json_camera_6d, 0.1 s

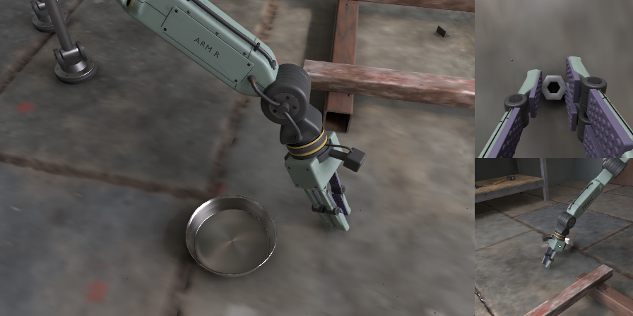R 174 95 737, 42 76 49, -55 64 -53, 22. Camera 653, -2 -65 -76
{"arm": {"position": [0.174, 0.095, 0.737], "rotation": [0.721, 0.050, -0.691, -0.552, 0.645, -0.529], "gripper": 0.022}}

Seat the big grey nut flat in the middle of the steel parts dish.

{"arm": {"position": [0.172, 0.086, 0.727], "rotation": [0.721, 0.051, -0.691, -0.552, 0.646, -0.527], "gripper": 0.000}}
